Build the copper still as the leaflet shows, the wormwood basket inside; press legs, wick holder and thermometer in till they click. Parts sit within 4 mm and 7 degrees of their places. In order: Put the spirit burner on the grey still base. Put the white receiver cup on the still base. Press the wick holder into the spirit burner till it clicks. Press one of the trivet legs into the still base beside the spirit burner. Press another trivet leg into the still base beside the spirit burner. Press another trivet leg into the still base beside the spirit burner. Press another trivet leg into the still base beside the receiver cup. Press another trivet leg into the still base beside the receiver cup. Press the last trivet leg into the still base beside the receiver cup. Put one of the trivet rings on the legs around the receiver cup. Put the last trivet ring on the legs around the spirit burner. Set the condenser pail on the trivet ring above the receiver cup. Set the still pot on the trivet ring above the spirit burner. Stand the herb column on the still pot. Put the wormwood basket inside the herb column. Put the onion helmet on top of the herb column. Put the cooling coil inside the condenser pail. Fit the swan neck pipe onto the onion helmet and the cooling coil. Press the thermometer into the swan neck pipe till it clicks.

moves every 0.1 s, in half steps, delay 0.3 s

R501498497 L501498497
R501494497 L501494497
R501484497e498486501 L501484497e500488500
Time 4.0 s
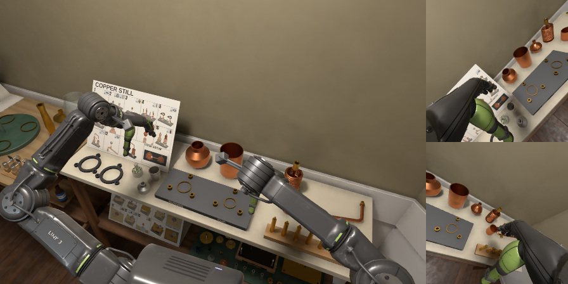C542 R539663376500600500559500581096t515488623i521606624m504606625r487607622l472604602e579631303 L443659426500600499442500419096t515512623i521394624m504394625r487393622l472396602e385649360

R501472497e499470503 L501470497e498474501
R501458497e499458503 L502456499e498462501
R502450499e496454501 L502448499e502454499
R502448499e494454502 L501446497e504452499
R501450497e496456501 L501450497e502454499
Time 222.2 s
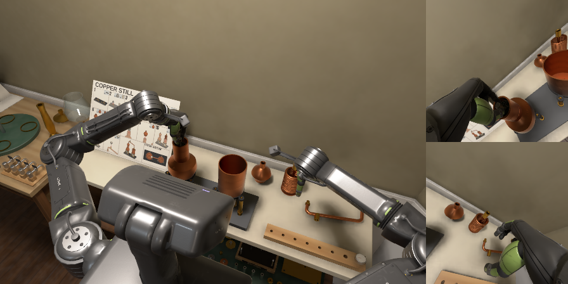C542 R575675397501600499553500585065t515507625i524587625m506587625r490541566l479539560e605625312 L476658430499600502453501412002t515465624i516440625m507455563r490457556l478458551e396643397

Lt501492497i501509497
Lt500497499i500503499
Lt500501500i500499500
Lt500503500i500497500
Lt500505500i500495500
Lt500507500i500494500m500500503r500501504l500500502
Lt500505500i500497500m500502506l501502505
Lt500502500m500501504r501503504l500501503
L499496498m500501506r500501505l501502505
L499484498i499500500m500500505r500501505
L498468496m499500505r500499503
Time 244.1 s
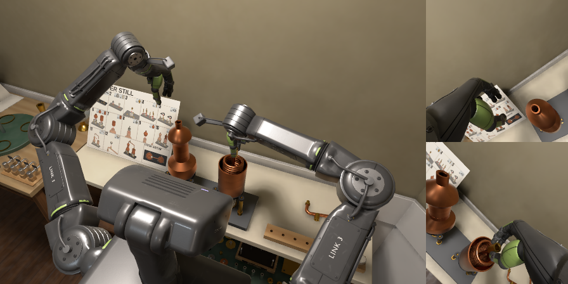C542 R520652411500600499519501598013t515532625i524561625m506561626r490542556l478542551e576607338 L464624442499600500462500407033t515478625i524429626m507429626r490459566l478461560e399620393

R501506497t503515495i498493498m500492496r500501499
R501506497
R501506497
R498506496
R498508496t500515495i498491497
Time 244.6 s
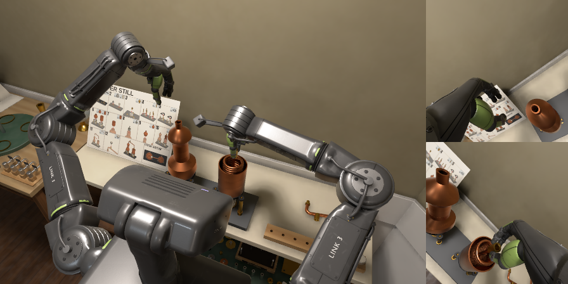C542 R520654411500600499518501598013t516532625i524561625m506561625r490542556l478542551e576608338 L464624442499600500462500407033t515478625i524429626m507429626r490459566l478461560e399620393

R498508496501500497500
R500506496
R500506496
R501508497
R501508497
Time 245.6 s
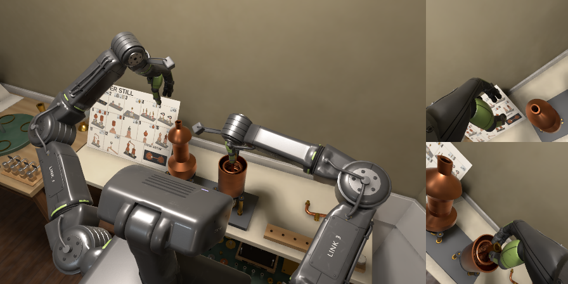C542 R520659411501600500519500598013t516532625i523561625m506561625r490543556l478542551e576610339 L464624442499600500462500407033t515478625i524429626m507429626r490459566l478461560e399620393

R501500497
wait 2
R500500496t500508498i500496499m500496498
Rt501500500i500499500m500499500
Rt500498500i500502500m500502500
Rt500496500i499504500m500504500
Rt500491500i500510500m500509500r500499502l500499501
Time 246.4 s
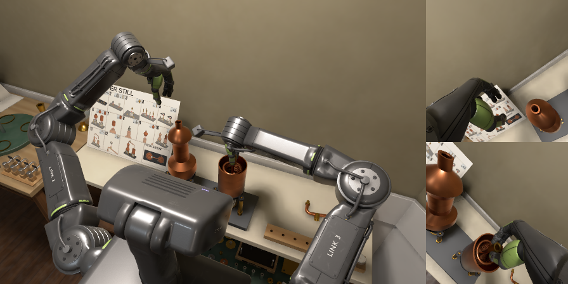C542 R520661411501600500519500598014t515532625i524561625m506561625r490543556l478542551e576610339 L464624442499600500462500407033t515478625i524429626m507429626r490459566l478461560e399620393

Ri500510500m500510500r500497503l501497503
Rt500495500i500505500m500506500r500498506l500499503
Rm500501500r500499504l501499505
R501494497i500499500l501499504
R501486497r500500502l501499504
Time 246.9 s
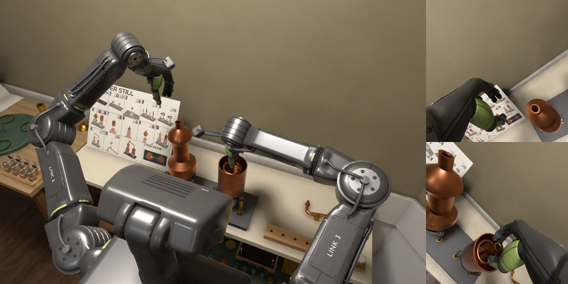C542 R520661411501600500518500598035t515522625i523572625m506572625r490540559l478540554e576610339 L464624442499600500462500407033t515478625i524429626m507429626r490459566l478461560e399620393

R501472497t500501500r500500502l500500502
R501460497r500500502l500500502
R501460497r500500502
R503468497r500500502
R503480497r500500502
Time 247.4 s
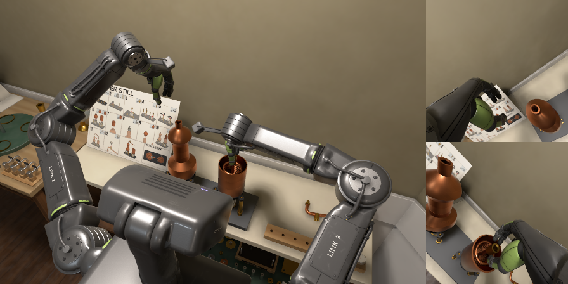C542 R520658411501600500519500598034t515522625i523571625m506571625r490540563l479539559e576609339 L464624442499600500462500407033t515478625i524429626m507429626r490459566l478461560e399620393

hold
R501498497
hold
hold
hold
hold
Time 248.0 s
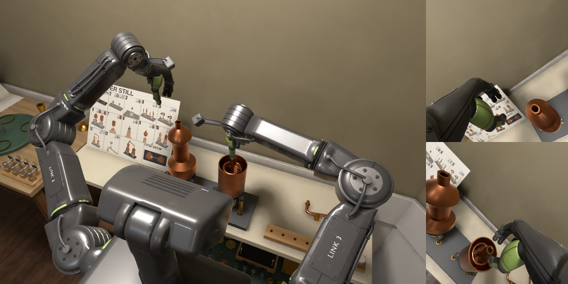C542 R520652411501600500519500598033t515523625i523571625m506571625r490540566l479539560e575607338 L464624442499600500462500407033t515478625i524429626m507429626r490459566l478461560e399620393

Rt500496500i500505501m500496498
Rt500486501i498516502m499483487
Rt500474501i496525501m499474469
Rt500472499i494524499m501478460
Rt500479497i494518496m501491469
Rm501499482
Rm500500492
Rm500500496
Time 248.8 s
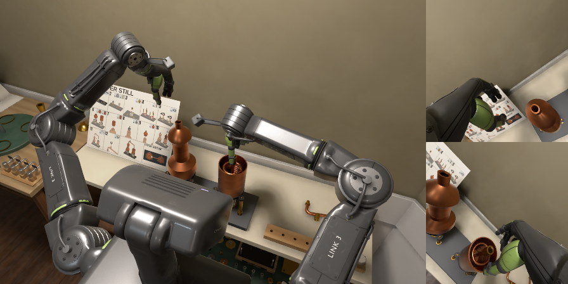C542 R520652411501600500519500598057t515498626i519597627m505544594r490540566l479539560e575607338 L464624442499600500462500407033t515478625i524429626m507429626r490459566l478461560e399620393

R503498497t500505501i500495501
R511502495t500515501i500488501
R523510493t500515499i500488500
R546524490t500512495i500492498
R566534487t500510489i500491488
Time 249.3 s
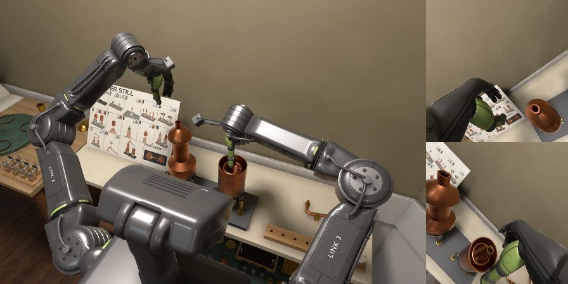C542 R520652411501600500519500598069t515489623i515602625m506543575r490540566l479539560e575607338 L464624442499600500462500407033t515478625i524429626m507429626r490459566l478461560e399620393

R582542487t500511485i500488483
R587546485t501512487i501490485
R589548484t501513493i501491493e556532457
R589548484i501490498
R589546484t500504500i500495500
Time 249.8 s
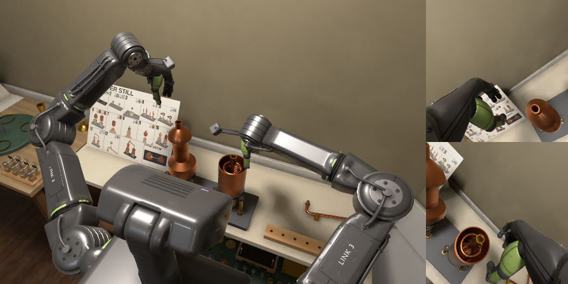C542 R533660409501600500519500598035t516512614i516581615m506543575r490540566l479539560e586612333 L464624442499600500462500407033t515478625i524429626m507429626r490459566l478461560e399620393

R590548486t500500499i501495500
R590548486t500499500
R589548484t500501500
R589546484t501503500i500499500
R590548486t500501499i500498499
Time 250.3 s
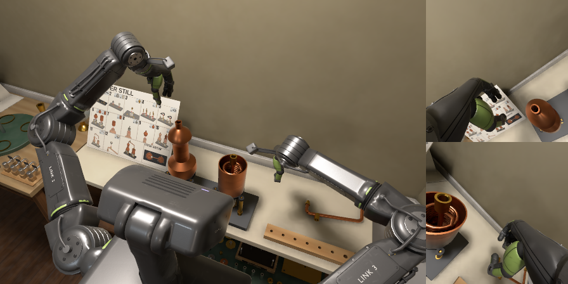C542 R560675405501600500518500598017t517524606i517568608m506543575r490540566l479539560e602624318 L464624442499600500462500407033t515478625i524429626m507429626r490459566l478461560e399620393

R588548487t500503499i500495499m500500498r500501498l500500498e520528461
R587548485t500501500i500499500m500501500r500501500l501500500
R587548485t500504499i500497499m500500499r500500499l500500499
R585552486t501501501i500502501m500500501r500500501l500500501
R583556487501500502500
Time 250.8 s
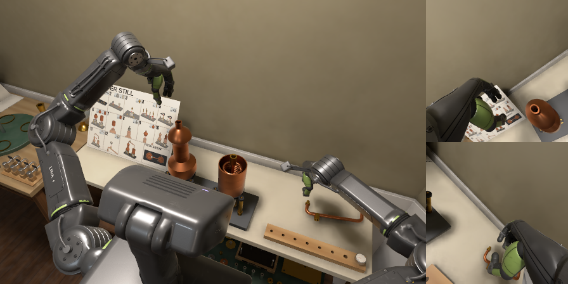C542 R582687402501600499518500598013t517526606i518565607m506543574r490540566l479539559e608632308 L464624442499600500462500407033t515478625i524429626m507429626r490459566l478461560e399620393

R580558488t500499501r500500501
R578560489500502500500
R569560488
R554562490
R541562494
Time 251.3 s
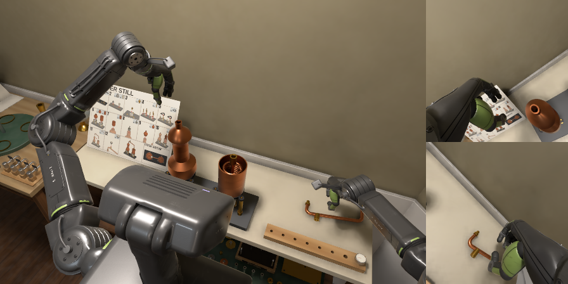C542 R607704398500600499518501598012t518528607i518566608m506543574r490540566l478539560e612642300 L465624442499600500462500407033t515478625i524429626m507429626r490459566l478461560e399620393

R522548495e498514510
R507528497
R499510498
hold
hold
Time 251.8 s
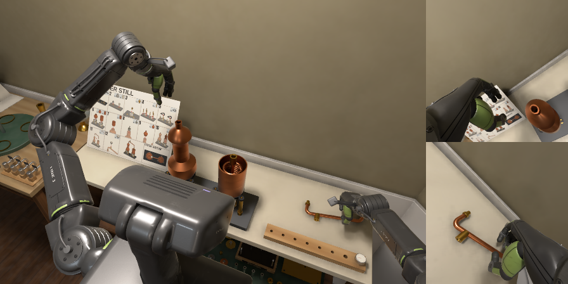C542 R619720397500600499519501598012t517528607i518566608m506543574r490540566l478539560e612647301 L465624442499600500462500407033t515478625i524429626m507429626r490459566l478461560e399620393

hold
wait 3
R496496502
hold
hold
R497498499
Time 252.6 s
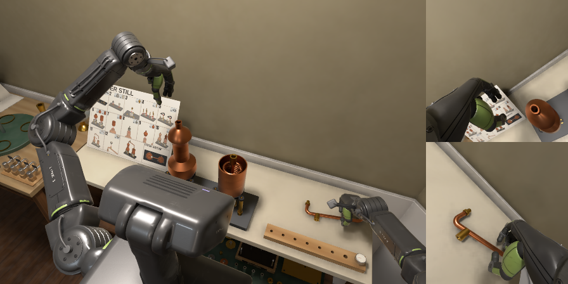C542 R619721397500600499519501598012t517528607i518566608m506543574r490540566l478539560e612647301 L465624442499600500462500407033t515478625i524429626m507429626r490459566l478461560e399620393

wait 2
R499502498500498500500
R501506497
R501508497
R501508497
R499508498
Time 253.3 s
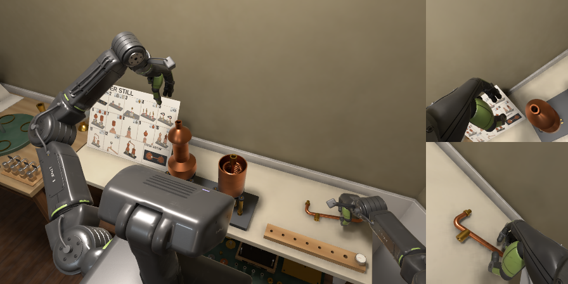C542 R618721397500600499518501598012t517528607i518566608m506543574r490540566l478539560e612648301 L464624442499600500462500407033t515478625i524429626m507429626r490459566l478461560e399620393

R497510499
R497510499
R498508496
R499508498
R499508498
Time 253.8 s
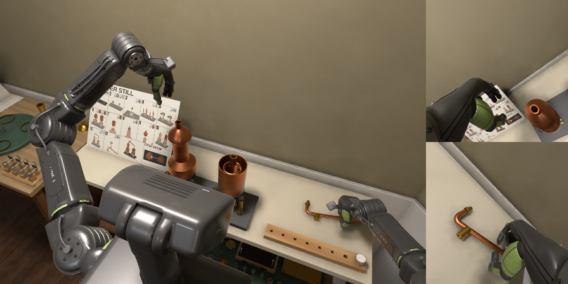C542 R619724397500600499518501598012t517528607i518566608m506543574r490540566l478539560e611649302 L465624442499600500462500407033t515478625i524429626m507429626r490459566l478461560e399620393

R497508499
R499510498
R499510498
R499496498i499501500
R498496496
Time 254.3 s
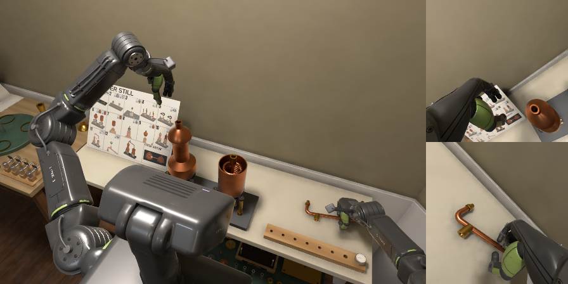C542 R619727397500600499518501598012t517528607i518566608m506543574r490540566l478539560e611650302 L465624442499600500462500407033t515478625i524429626m507429626r490459566l478461560e399620393

hold
hold
hold
hold
R499500498t500505500i500496501
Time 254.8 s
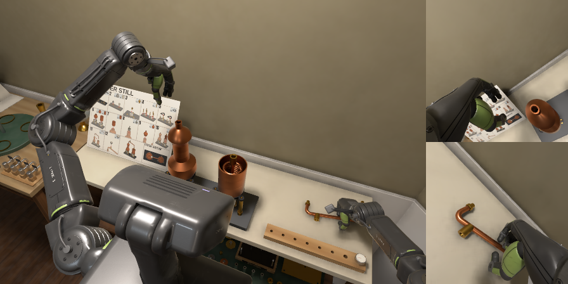C542 R619727397500600499518501598012t517528607i517566607m506543574r490540566l478539560e611650303 L465624442499600500462500407033t515478625i524429626m507429626r490459566l478461560e399620393

R499504498
R499502498i500495500
Ri500495500
R498500496t500501500i500495500
Rt500502500i500495501
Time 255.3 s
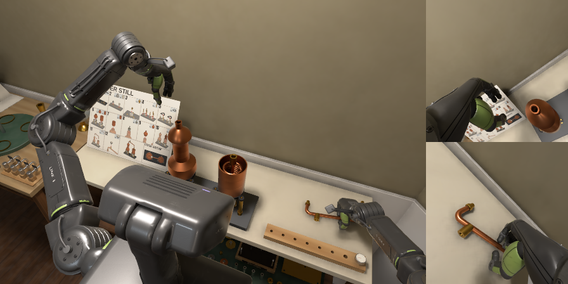C542 R619727397500600500518500598007t517531607i518564608m506543574r490540566l478539560e611650303 L464624442499600500462500407033t515478625i524429626m507429626r490459566l478461560e399620393

Rt500503500i500501500
Rt500503500i500501500
Rt501501499i501497499
Rt501505497i501491497m500500497r500500497l501500498
Rt501509494i502487494
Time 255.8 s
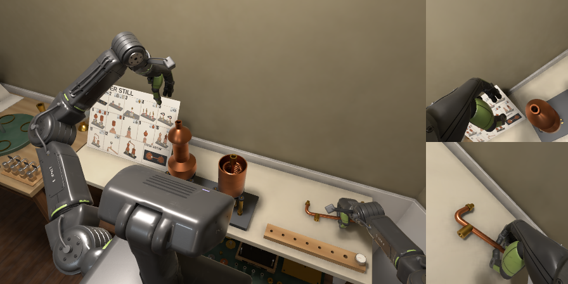C542 R619727397500600500518500598002t517534607i518559608m506543574r490540566l478539560e611650303 L464624442499600500462500407033t515478625i524429626m507429626r490459566l478461560e399620393

Rt501510494m500500497r500500497l501500497 Lt500503501i500495501m499504497
Rt501511494i502489494m500500497r500500497 Lt500514502i497483502m498517486
Rm500500497r500500497l501500497 Lt500525500i495474500m499524470
Rm500500497r500500497 Lt500528497i495474497m501520457
Rm500500497r500500497l500500498 Lt500521497i494482496m501510469
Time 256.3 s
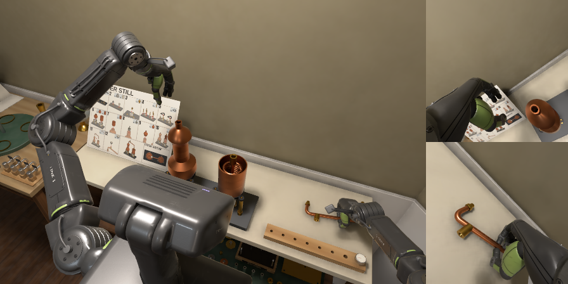C542 R619727397500600499518501598000t518536605i519557607m506543571r490540563l479539557e611650302 L464624442499600500462500407036t515480625i524426627m506433623r490459566l478461560e399620393

Rt501510495m500500497l500500498 Lm501503484
Rm500500497r500501497l500500498 Lm500501494
Lm500499496
R499498498m500501498l500501499 L501498497t500490502i500506502
R499486498 L510502492502502499500t500484500i500512502
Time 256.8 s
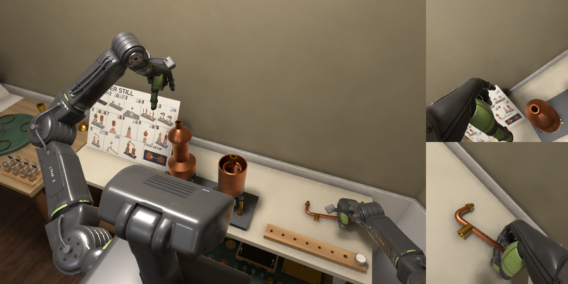C542 R619727397500600499518501598000t518536605i519557607m506543566r490540559l479539554e611650302 L464624442499600500462500407071t515511623i516394624m506457578r490459566l478461560e399620393

R497470497m500501499r499501499l500501499 L522506484505504496500t500485498i500511501
R482444494 L545514472508506492500t500490493i500511496
R469430487498502501500 L564520462511508491500t501489487i500511490
R466438486492512506500r500502499l500501499 L578526454512508488500t501490486i501514483
R468458490480520510500 L586528451512510486500t501488489i501511486
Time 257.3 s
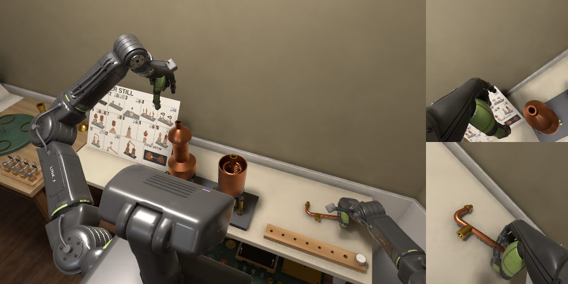C542 R618724396500600499518501598000t518536605i519557607m506545563r490541557l479540552e612648300 L468625440501600502460503408049t515496623i515407625m506456574r490459566l478461560e399621393

R468470492478524514500 L588530452513512486500t501488495i501510493e523504512
R466472492478526514500 L588532452514512487500t501493498i501510499
R465474489475528513500 L588530450514510487500i500505500
R464474487475526513500 L588530450513510486500i501504500
R467474488478526514500 L588528450513512486500
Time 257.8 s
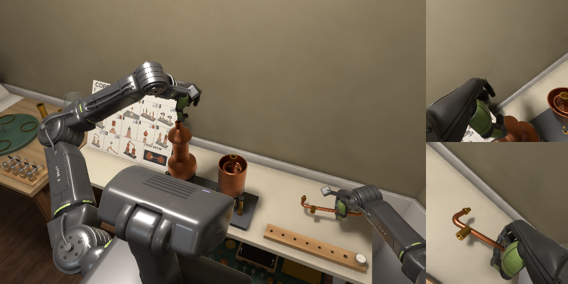C542 R609711393491599487533515593000t517536605i519557608m506545563r490543556l478541551e611642303 L491633429512598514453518413021t517478607i517427608m506456574r490459566l478461560e404623397

R467476488478526514500 L588530450513512486500t500498500i500502500e555506516
R467476488475526513500e485478532 L586530451513510486500t499500500
R466476486475526513500 L586530451514510487500t500498499i500504498m500500499r500500499l501500499
R466476486477526512500 L586530451514512487500t500499499i500502499r500501500l501500500
R464480487478526514500 L586530453514512487500t501496499i501504499m500500498r500500499l501499499
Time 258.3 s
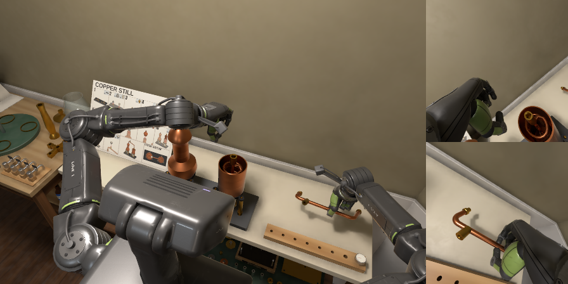C542 R601706390475593472549537579000t517536605i519557608m506545563r490543556l478541551e609639309 L514641417525594523448533421017t517476606i517432608m506456574r490459566l478461560e415624401

R464478487478526514500 L588530452515510485500t500499501i499498501m500500501r500500501l500500501e581520507
R466480486477524512500 L586532453515510485500i500498501e583522502
R470484486480522510500t501509496i502488493 L584534452513512486500e582528498
R473490487484518509500 L583538454514512487500i500499500e582534494
R478490488490510506500 L583544454516510487500e582538489
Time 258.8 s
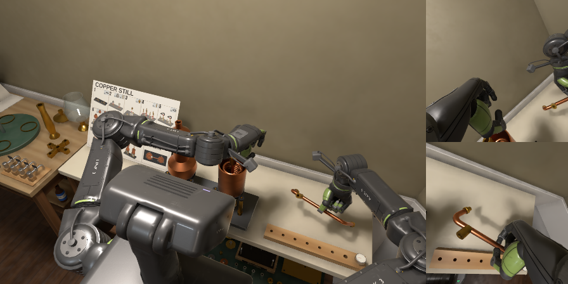C542 R590699386454579460561561551000t517536605i519557608m506545563r490543556l478541551e605634317 L542650404540585533446551433012t517473606i517434607m506457574r490460566l479461559e441629404

R482488488494504502500 L582550457515510485500e577546487
R487486490 L574556460513512486500e569552484
R490490496t505509496i495490493 L564568467513512486500e559558482
L543584480513510486500e540570487
R495496498e499498503 L525594492514510487500e518578492
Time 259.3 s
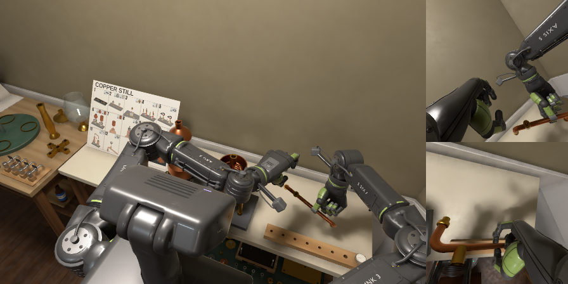C542 R584696383445572458562569537000t516537605i526555607m506545563r490543556l478541551e605633317 L565662392554575539447566447014t517473607i517433608m506456574r490460566l479461560e462640400

L513592501514510487500e508576492
L509584505511508489500e503564492
L508554508506506493500
L509526507
L506508504
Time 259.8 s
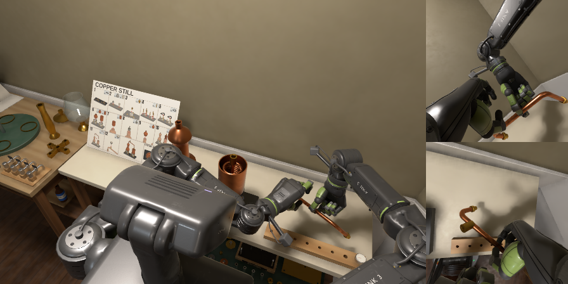C542 R584696382445572458562569537000t520536605i519556608m506545563r490543556l478541551e605633317 L575683388564564542450577460014t517473607i517433608m506456574r490460566l479461560e467655398

hold
hold
hold
hold
Rt500509496
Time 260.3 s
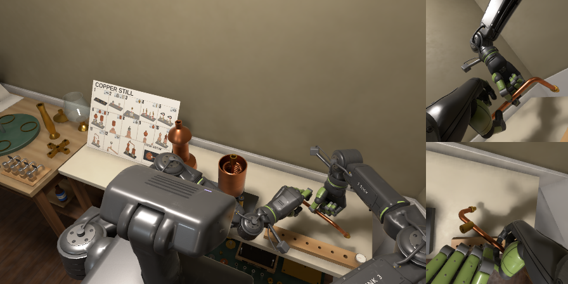C542 R584696382445572458562569537000t520536605i519556608m506545563r490543556l478541551e605633317 L578691390567561542451579463014t517473607i517433608m506456574r490460566l479461560e468661397

hold
hold
hold
hold
L494496500
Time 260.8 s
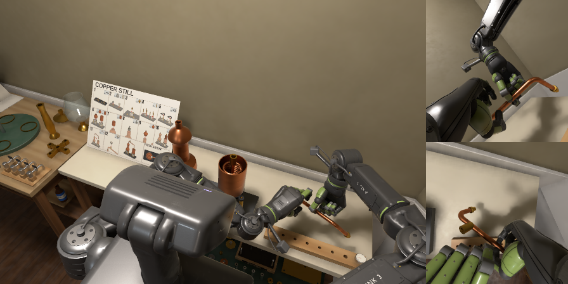C542 R584696382445572458562569537000t519536605i519556608m506545563r490543556l478541551e605633317 L578691390567561542451579463014t517473607i517433608m506456574r490460566l479461560e468661397

hold
hold
L496498500
hold
hold
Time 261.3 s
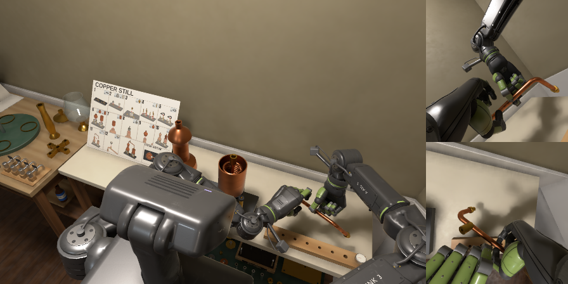C542 R584696382445572458562569537000t519536605i519556608m506545563r490543556l478541551e605633317 L577691390567561542451579463014t517473607i517433608m506456574r490460566l479461560e467661397

L497498499498500501500
L499498498493500503500
L501500502484502504500
Rt500509497i503488492 L502504504478502505500
L505508507474502506500e497488503
L509510505475504508500e501488502
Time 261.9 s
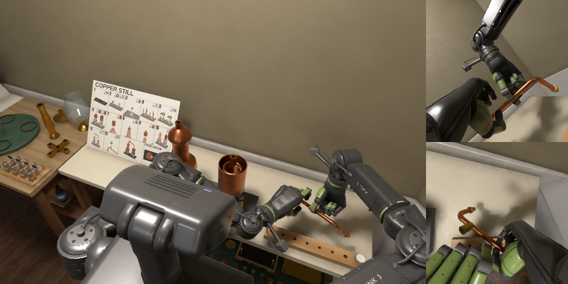C542 R584696382445572458562569537000t519536605i519556608m506545563r490543556l478541551e605633317 L577691390566563540450577461014t517473607i517433608m506456574r490460566l479461560e467661398

L511514506484502504500e506498498
L513518505e510508494
L510512502498500501500e508510494
hold
hold
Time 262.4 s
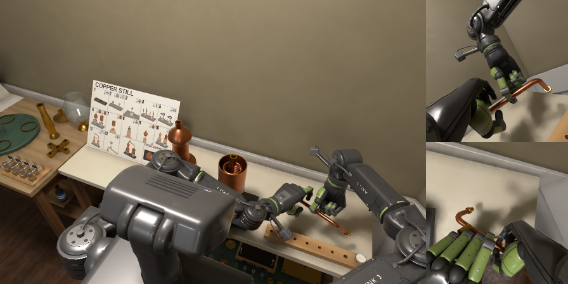C542 R584696382445572458562569537000t518535606i519556607m506545563r490543556l478541551e605633317 L580695391563573525445566448014t517473607i517433608m506456574r490460566l479461560e467659398

R496496500 Lt500497500i500502500
L497498499t500495500i500505500
hold
Li501505500
L499498498i501505500
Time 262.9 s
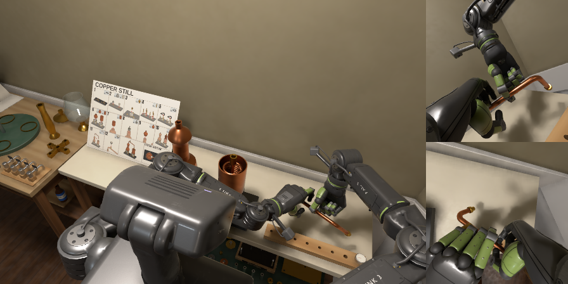C542 R583696382445572458562569537000t519535606i519556607m506545563r490543556l478541551e605633317 L581697392563574525445565447012t517472607i517434608m506456574r490460566l479461560e468661397

Lt501499500i501505500
Lt501498500i500501500
Lt500497500
Lt500496500
hold
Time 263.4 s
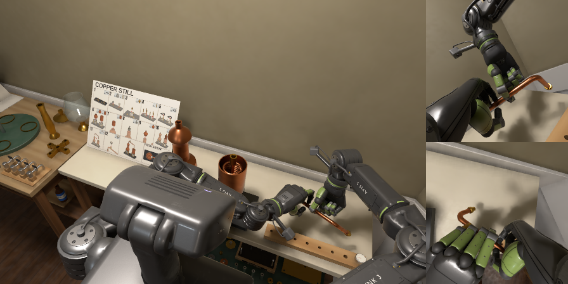C542 R584696382445572458562569537000t519535606i519556607m506545563r490543556l478541551e605633317 L582697392563574525445565447005t517468607i519440608m506456574r490460566l479461560e468661397

Lt500500499i500502499l500500499
Lt500497497i501506497m500500498r500500498l500499498
Rt500510496i503488492 Lt501493495i502510495m500500497r500500497l501500497
Lt501491495i502510495m500500497r500500497l501499497
Lt501490495i501510495m500500497r500500497
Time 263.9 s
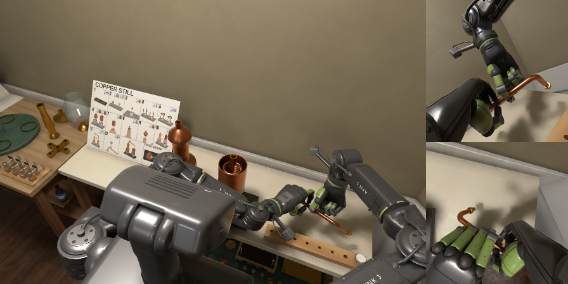C542 R584696382445572458562569537000t519535606i519556607m506545563r490543556l478541551e605633317 L582697392563574525445565447002t518465607i518440608m506456574r490460566l479461559e468661397

Lm500500497r500500497l500500498
Lm500500497r500500497l500500498
Li502509495m500500497r500500497l500500498
hold
Lm500500497r500499497l500499498
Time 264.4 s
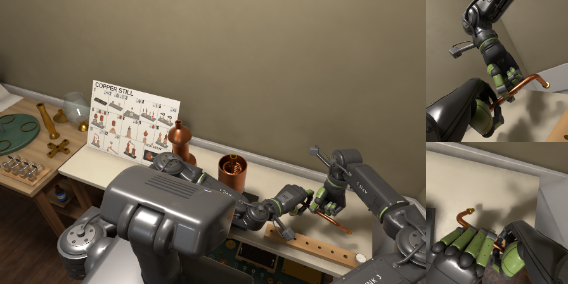C542 R583696382445572458562569537000t518535606i519556607m506545563r490543556l478541551e605633317 L582697392563574525445565447000t518464606i518443607m506456570r490460562l479460556e468661397

hold
Lm500500497l500499498
Lm500499498r499499499
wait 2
Rt500506497i502492495 Lm500499499r500499499l500499499
Rt500502499i501498499
Rt500498500i500501500
Rt500496501i499503500
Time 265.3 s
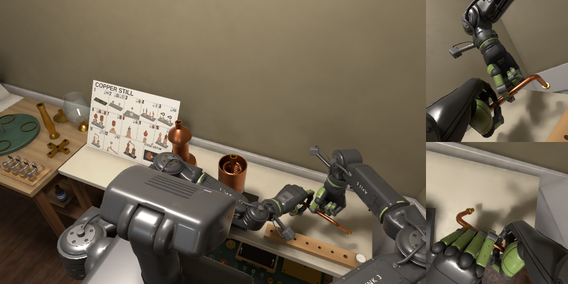C542 R584696382445572458562569537000t518535606i519556607m506545563r490543556l478541551e605633317 L582697392563574525445565447000t518464606i519443607m506455563r490458556l478458551e468661397

Rt500494501i499507500m500500501r500499501l500500501
Rt499491500i498512499m500499505r500498504l500499503
Rt499494501i499509500m500498507l501497504
Rt499498499i499504500m500499507r500498506l501498505
Rm500500506r500500504
Rr500500504
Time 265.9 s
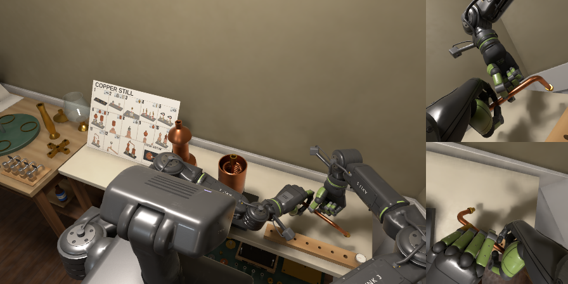C542 R583696383445572458562569538011t518528607i518564608m506544565r490542557l478541552e605633317 L582697392563574525445565447000t518464606i519443607m506455562r490457556l478458551e468661397

Rr500500502l500500502
Rr500500502
Rm500500501r500500502l500500502
hold
R499496498r500499501
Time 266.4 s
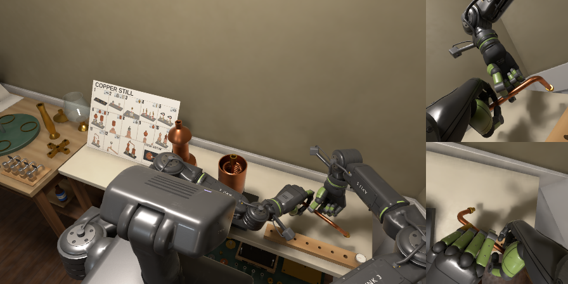C542 R583696383445572458562569538015t517526606i517569608m506543574r490541565l478539558e605633317 L582697392563574525445565447000t518464606i519443607m506455562r490457556l478458551e468661397

R504488505
R514474513
R527454523
R539440525503500497500
R540440513510500487500
R538450493515500479500
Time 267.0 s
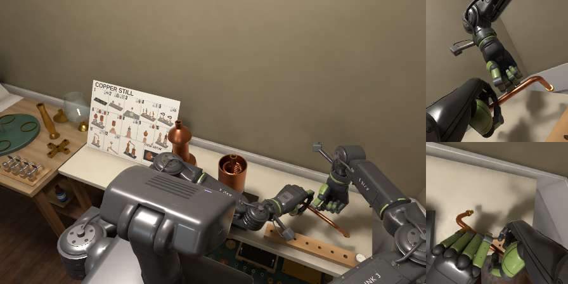C542 R586692385445572458562569537015t517526606i517569608m506543574r490540566l478539559e604632318 L582697392563574525445565447000t518464606i519443607m506455562r490457556l478458551e468661397

R538464467519502473500 L497496497
R540478446523502471500
R539486438523500471500
R537490439522500469500 L496494500
R536492441522502469500 L493484505
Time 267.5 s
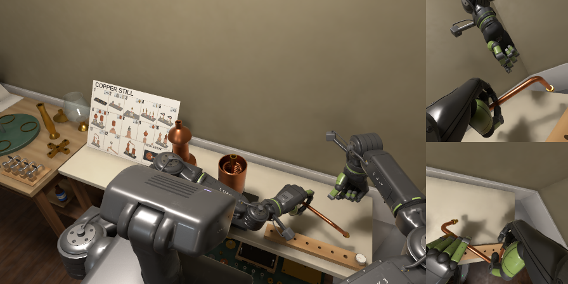C542 R600680382460587470574550545015t517526606i517569608m506543574r490540566l478539559e607626308 L581697392563574525445565447000t517464606i519443607m506455562r490457556l478458551e468661397

R534496442523502471500e515520411 L488470512501500502500
R534508442521500472500e510528416 L475452528503500507500
R531522446521500472500 L462438544505498513500
R528540449518500475500 L453430554506496519500
R525556457514500481500 L448428557506494526500e465404510
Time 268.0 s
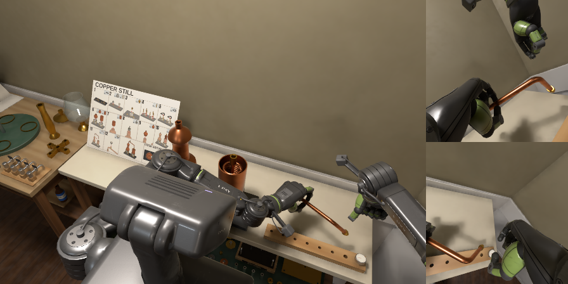C542 R611681367486598489584518552015t517526606i517569608m506543574r490540566l478539559e612631283 L579691395561575526443564448000t517464606i519443607m506455562r490457556l478458551e465655399

R519572468 L441426551507494527500e462398503
R512584478501500497500 L435426542506494526500e457402496
R507584486 L430428536501490523500e455412491
R501572493 L425426529498486520500e455420486
R498550496 L422428522493482518500t502491496e454428484
